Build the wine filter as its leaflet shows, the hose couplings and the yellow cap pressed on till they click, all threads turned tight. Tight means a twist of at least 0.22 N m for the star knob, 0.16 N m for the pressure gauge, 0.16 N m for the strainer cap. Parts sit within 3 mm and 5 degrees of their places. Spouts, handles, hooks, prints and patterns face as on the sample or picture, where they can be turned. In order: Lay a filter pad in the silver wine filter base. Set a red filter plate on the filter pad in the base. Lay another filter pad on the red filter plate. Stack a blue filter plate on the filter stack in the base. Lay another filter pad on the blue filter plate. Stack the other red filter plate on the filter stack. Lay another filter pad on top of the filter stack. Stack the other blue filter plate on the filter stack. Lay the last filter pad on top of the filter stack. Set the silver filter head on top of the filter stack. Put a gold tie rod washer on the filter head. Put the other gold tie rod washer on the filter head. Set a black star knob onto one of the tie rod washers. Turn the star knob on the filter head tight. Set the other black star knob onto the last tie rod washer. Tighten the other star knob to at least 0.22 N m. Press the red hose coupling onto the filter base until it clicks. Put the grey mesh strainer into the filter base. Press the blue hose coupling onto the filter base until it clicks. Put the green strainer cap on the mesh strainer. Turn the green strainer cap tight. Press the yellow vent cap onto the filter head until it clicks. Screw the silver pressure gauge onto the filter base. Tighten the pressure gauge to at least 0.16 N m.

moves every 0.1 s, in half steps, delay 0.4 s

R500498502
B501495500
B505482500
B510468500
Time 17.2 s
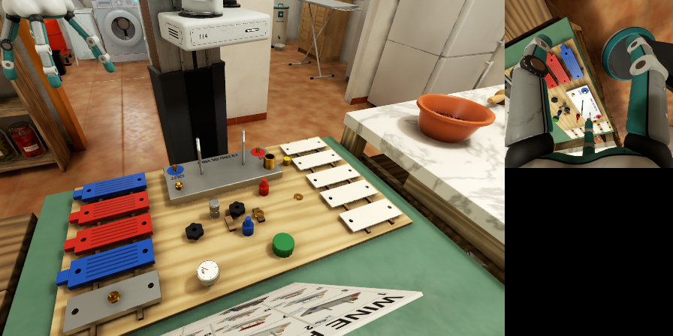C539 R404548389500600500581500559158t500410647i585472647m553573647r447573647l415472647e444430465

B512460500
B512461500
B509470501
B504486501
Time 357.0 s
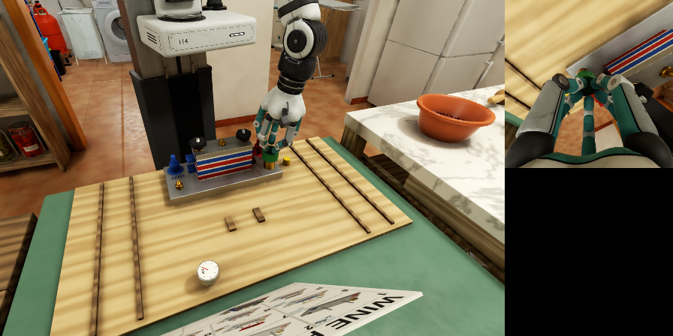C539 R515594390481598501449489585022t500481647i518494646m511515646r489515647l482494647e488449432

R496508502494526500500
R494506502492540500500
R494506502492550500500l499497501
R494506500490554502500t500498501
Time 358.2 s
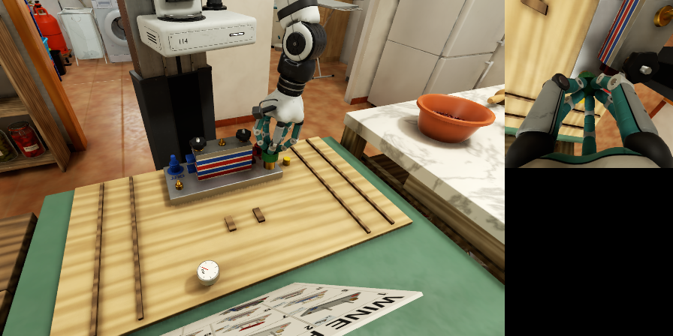C539 R515596390482598501522503598021t500481647i518494646m511515646r491515646l484495646e489449432

R496504500480606503500r495501502l496498502
R496504498478606503500
R496506498478604503500m499501501r495502502l499501500
R496506500480604501500l502502499
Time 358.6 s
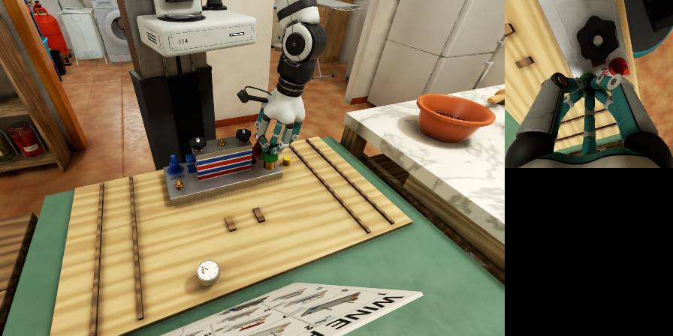C539 R515596390482598501584515553020t500481646i518494646m511515646r492514645l483493646e489449431

R496504500480606501500m498503502r495503503l502503499
R494504498480606501500m499505502r495504503l502502499
R496504500480606501500
R496506500478606503500m500506502r497504502
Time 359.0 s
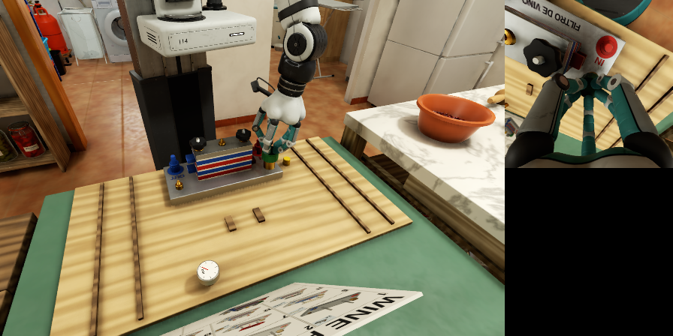C539 R515596390481598501595519476018t500482646i518494646m512512645r490513645l480492648e489450431

R496506498478606503500i500502501m500506503
R496506498480604501500i501503501m501506503r501501500
R496506498480604501500i502503502m502506503r503499499
R496506500480606501500i503502502
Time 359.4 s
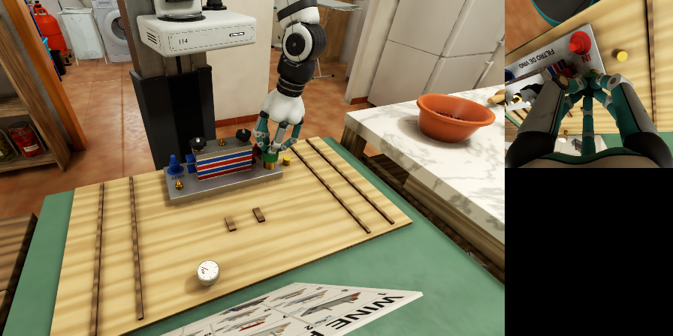C539 R515596390481598502549511414020t500482646i517493646m510513645r487515647l482494647e489450431

R496504500478606501500i504502502m503506503
R496504500478606503500i505502503m503505503r501499499
R496506498480606503500t500499501i505501502m503503502r501499499
R496506498480604501500i505501502m500498499
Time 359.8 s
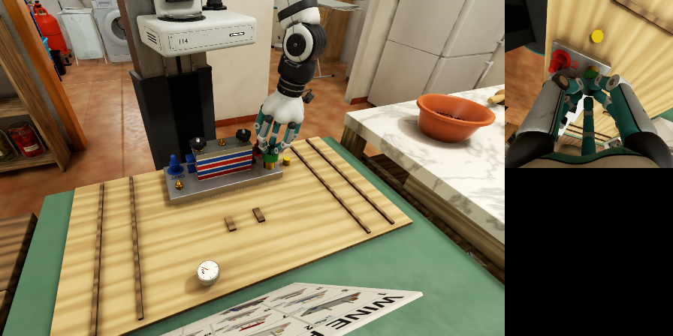C539 R515596390481598501474496403021t500482646i514494645m508514646r487517648l482494647e489450431

R494508498480600501500i505500502m499496498
R494508500482586503500i504499502
R494508502486568503500
R494506502492542502500t500497502i503498501
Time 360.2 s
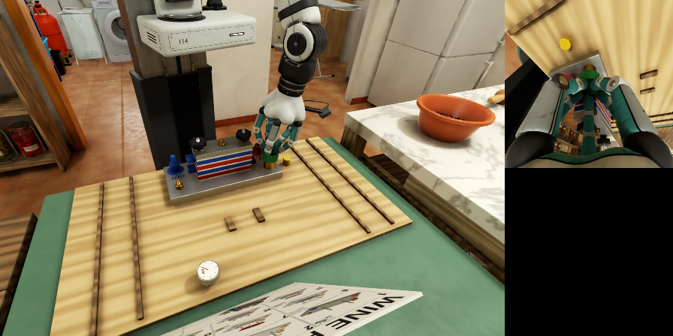C539 R515596390481598502414484452023t500482646i516496646m512519649r489515647l482494647e489450431

hold
Ri502498500
Rt500496502i501498500
R494506500500504500500
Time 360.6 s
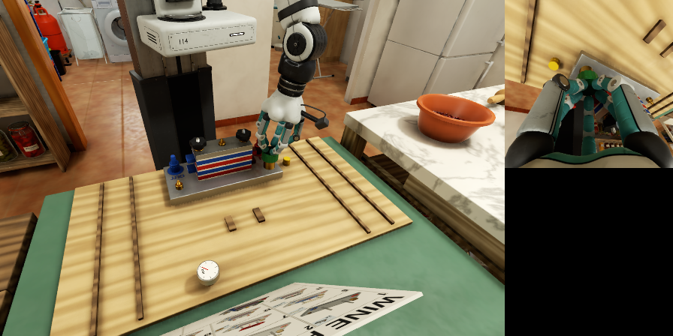C539 R515596390482598501402482508020t500483646i518496647m511516647r489515647l482494647e489450432

R494508500496520500500t500495503i498499500
R494508500492540502500
R494506502492544502500i498500499
R494508502492540502500t500494503
R494508500496526502500
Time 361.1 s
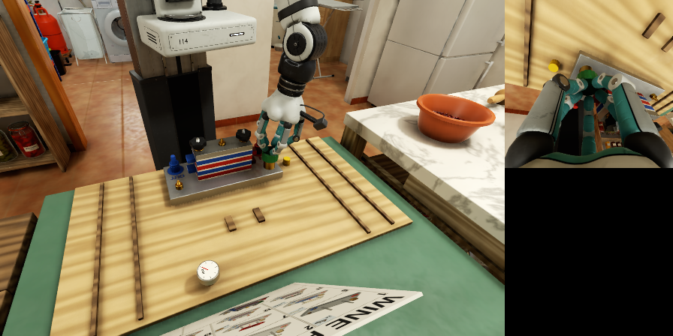C539 R515596390482598501402482511020t500483646i520494647m511516647r489515647l482494647e489450431

R494508500498512502500t500493503
hold
Rt500492503
R494506502
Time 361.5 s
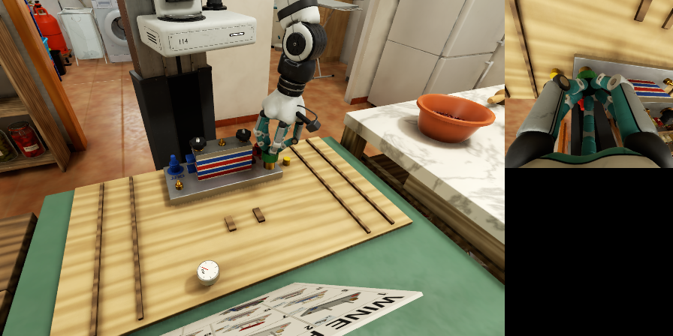C539 R515596390482598501410483539020t500483646i518494647m511516647r489515647l482494646e489449432

R494500502
R494494502500500502500t500492504
R496494500502488500500
R498496500506474500500
R498498500508462500500t500501500
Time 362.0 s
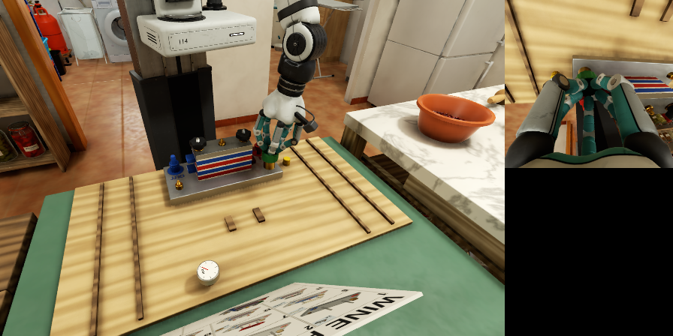C539 R515596390482598501412483544021t500483646i518494646m511516647r489515647l482494646e489450432

R498498500508454500500t500505497
R498498502510448500500t500505497
R498498502512444500500t500504498
R496498500514430499500
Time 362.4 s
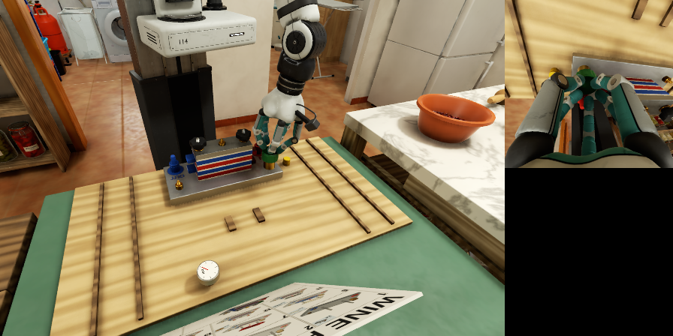C539 R515595390481598501408482534026t500475649i518494646m511516647r489515647l482494646e488449432

R496498500516414499500t500501500
R498498500518402497500
R498498500520398497500
R496500500520398499500
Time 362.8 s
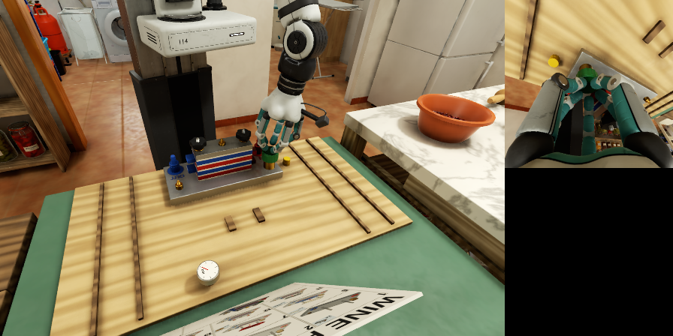C539 R515595390481598501402481495022t500481647i518494646m511516647r489515647l482494646e488449432

R498500500520398499500
R498498500520398499500
R498498500520396499500
R498498500520396499500
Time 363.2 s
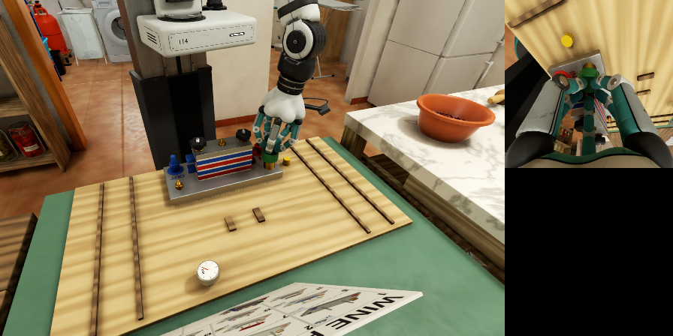C539 R515595390481598501429487430021t500482647i518494646m511516647r489515647l482494646e488449432

R498498500520398499500
R496498500520398499500
R496500500520398499500
R498500500520398499500
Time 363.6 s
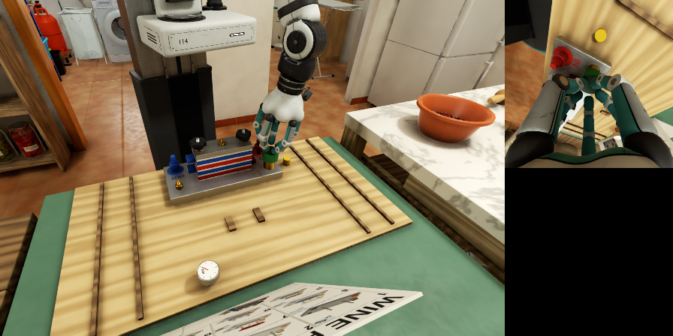C539 R515595390481598501500501400021t500482647i518494646m511516647r489515647l482494646e488449432

R498498500520396499500
R498498502520396499500
R498498502520398499500
R498498500520398499500
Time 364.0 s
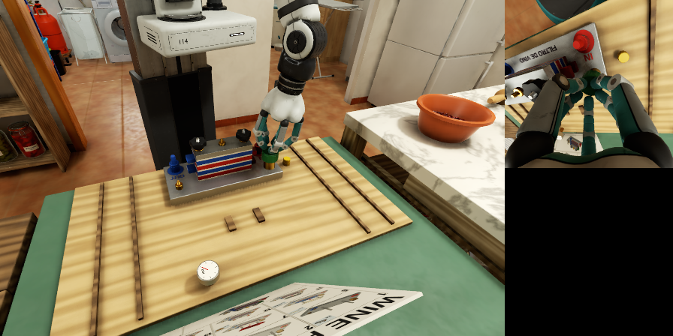C539 R515595390481598501570514430021t500482647i518494646m511516647r489515647l482494646e488449432

R496498500520396499500
R496500500520396499500
R498498500520398497500
R498498500520398497500
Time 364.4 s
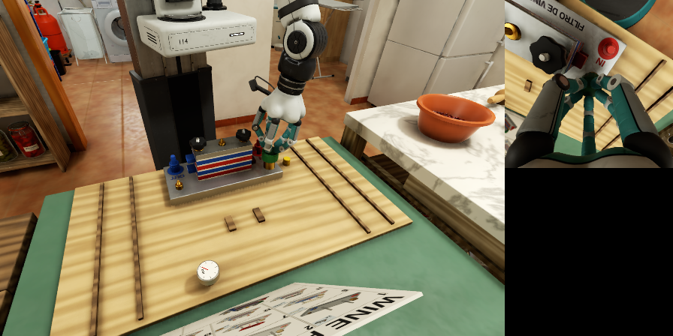C539 R515595390481598501598519502021t500482647i518494646m511516647r489515647l482494646e488449432

R498498500520398499500
R498498500520398499500
R498498500520402499500
R496498500516416499500
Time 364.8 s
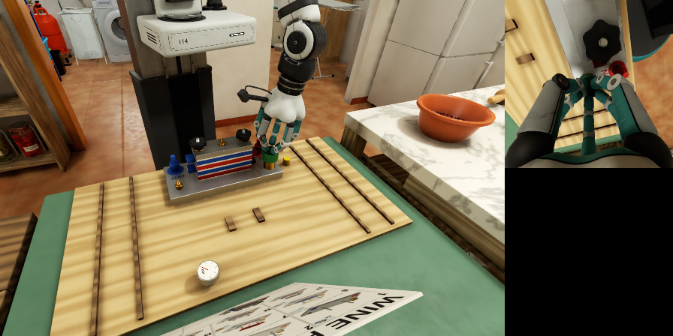C539 R515595390481598501567512573021t500482647i518494646m511516647r489515647l482494646e488449432

R496500502512432500500
R498498502510444498500
R498498500510448498500
R498498500510454500500
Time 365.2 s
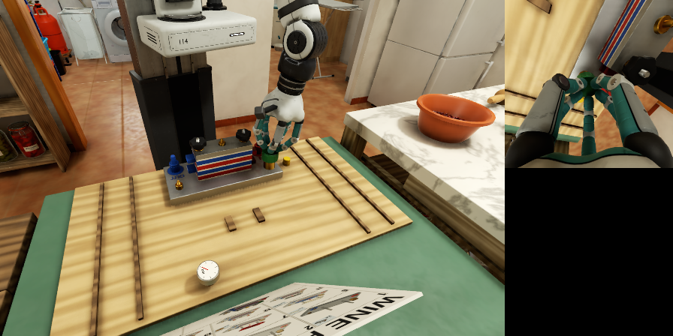C539 R515595390481598502497498600021t500482647i518494646m511516647r489515647l482494646e488449432

R498500500508462500500
R498504500504476500500
R496512500
R498510500498512500500
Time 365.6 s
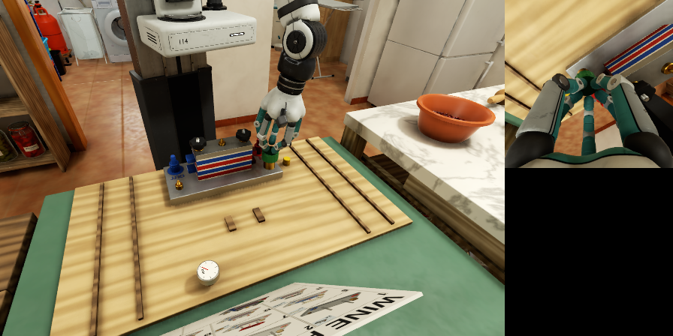C539 R515595390481598501453490588021t500482647i518494646m511516647r489515647l482494646e488449432

R496506502496528500500
R494506502492540500500t500498501
R494506500490548500500l499498501
R494506500490554500500t500497501l499497502
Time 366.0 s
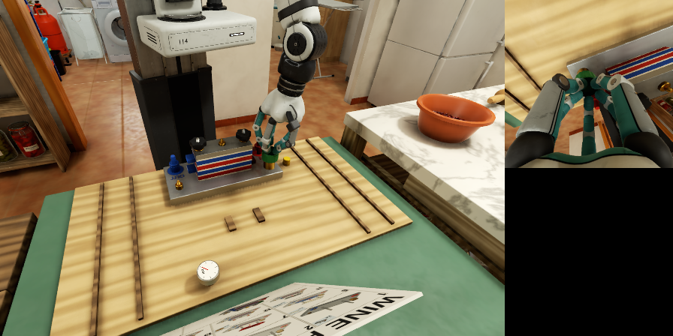C539 R515596390481598501437487576021t500483646i518494646m511516647r489515647l482495646e489450432

R494504500490558502500
R494504500488574502500t500497501
R496506500482590501500t500498501l497496502
R496506500480600501500t500500501
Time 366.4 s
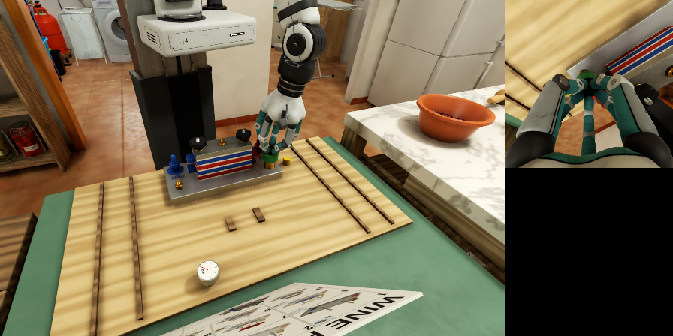C539 R515596390482598501460492591020t500483646i518494646m511516647r489515647l483496645e489450432

R496506500480604503500t500501500r498499501l496495503
R496504498480606503500l495495503
R496504498480606501500t500501499r496500502
R494506498480604501500l494496503
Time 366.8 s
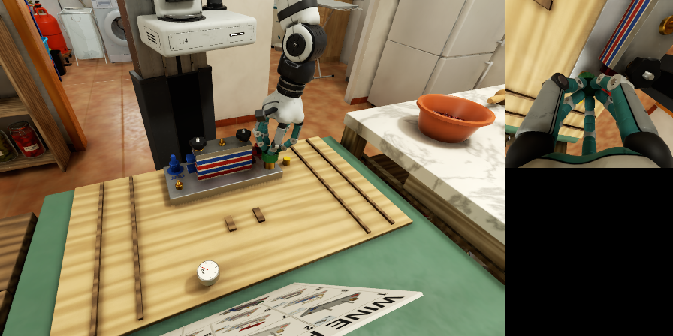C539 R515596390481598501513501599022t500480647i518494646m511516647r491516646l485496645e489450431

R496506500480604503500r496501502
R496506500480606503500m499500500r496501502
R496506498478606503500m499501500r495502502l498500501
R494506498478606503500l501502499
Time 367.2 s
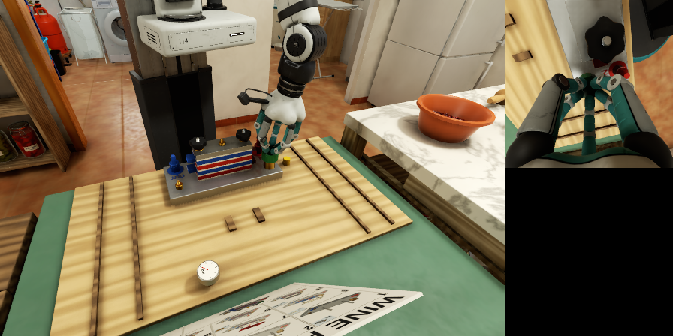C539 R515596390481598501578514561020t500481647i518494646m511515647r491514646l484493647e489450431

R496506500478606501500m499503501r495503503l503503498
R496506500480604501500
R494504500480604501500m499504502r496504503
R494504498480606501500m499505502r496504502
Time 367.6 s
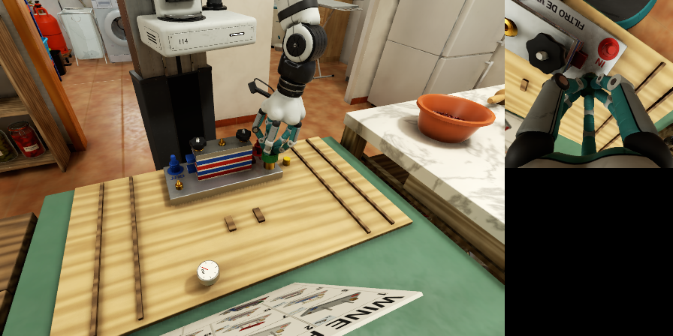C539 R515596390481598501597519486019t500481646i518494646m512513646r490513646l479491649e489450431

R496506498480606501500i501501501m500505502
R496506498480606503500m501505503r499502501
R496506500480606503500i502503502r502499499
R496506500478606501500i503503502r503498498
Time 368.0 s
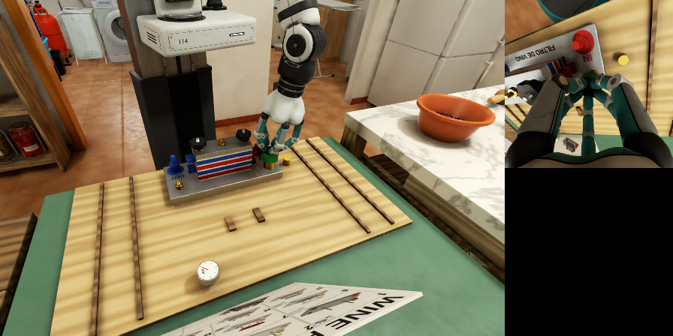C539 R515596390481598501558512419019t500481646i517493646m510513645r488514647l482494647e489450431

R494504500478604501500i504503503m503505503
R494506500480604503500i505503503r502499499
R496506498480606503500t500500501i505502502
R496508498480604501500i506502502m500498499
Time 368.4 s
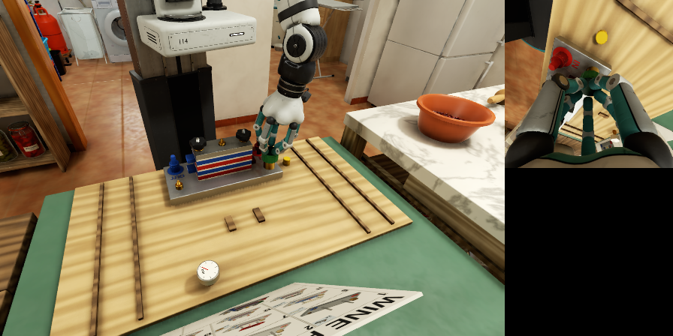C539 R515596390481598501483498401022t500481646i515493645m509514646r486517648l482494647e489450431

R494508498480600501500
R492508500482588503500m499497498
R492508502486570503500t500498502i504499502
R492506502492542502500i503498501
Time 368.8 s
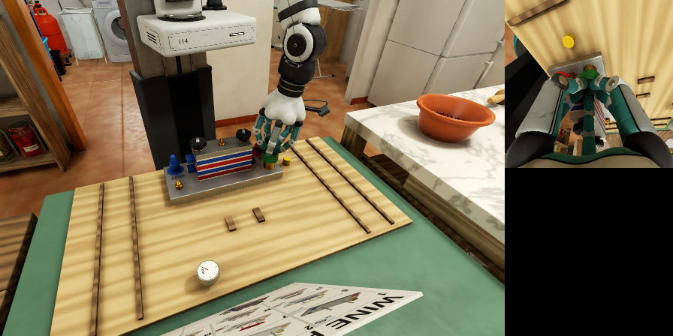C539 R515596390481598501419485443023t500482646i516495646m511518649r489515647l482494647e489450431

Rt500496502i502498501
Ri501498500
Rt500496502i500498500
R494508502500504502500t500496502i499498500
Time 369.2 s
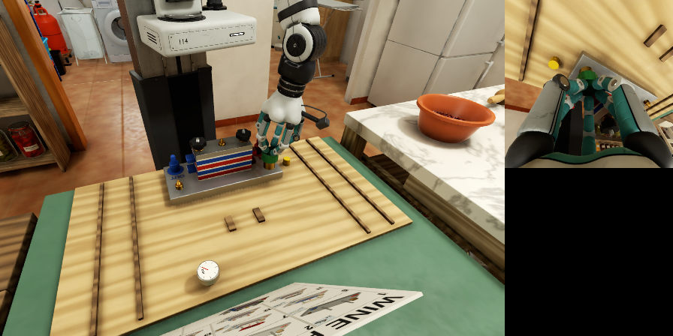C539 R516596390482598501402482505020t500484646i519497647m511515647r489515646l482494647e489450431

R494508502498520502500i499498499
R494508500494538502500t500495502i498498499
R494508500492544502500i498499499
R494506500492540502500t500494503i499501500
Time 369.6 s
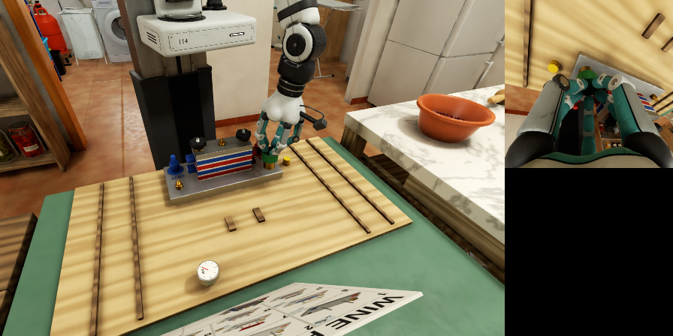C539 R515596390482598501402482511020t500483646i520495648m511515647r489515646l482494647e489450431

R494506500494526502500
Rt500494503
Rl500501500
Rt500493503
